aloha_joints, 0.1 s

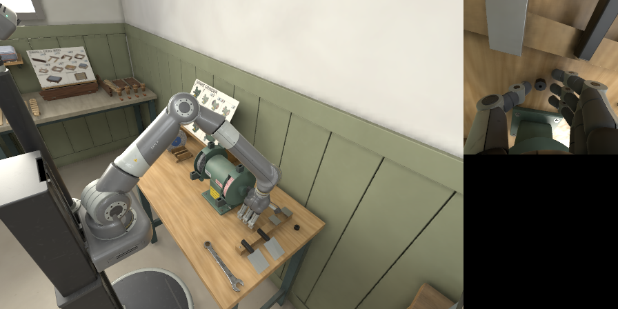R joints -11 49 -45 99 28 71 91, 572 -171 32, -4 16 -99, -97 -22 0, 36, tips 0 -31 176, 30 29 178, 0 28 178, -30 28 178. Torso joints 760. Base. Camera 34 -645 882, 52 62 -58, 79 -61 5
[-0.184, 0.855, -0.789, 1.729, 0.490, 1.236, 1.595, 0.23, 0.000, -0.031, 0.176, 0.030, 0.029, 0.178, 0.000, 0.028, 0.178, -0.030, 0.028, 0.178, 0.760, 0.000, 0.000, 0.000]

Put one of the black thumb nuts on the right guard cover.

[-0.182, 0.860, -0.786, 1.729, 0.498, 1.229, 1.594, 0.23, 0.000, -0.030, 0.176, 0.030, 0.029, 0.178, 0.000, 0.029, 0.178, -0.030, 0.029, 0.178, 0.760, 0.000, 0.000, 0.000]
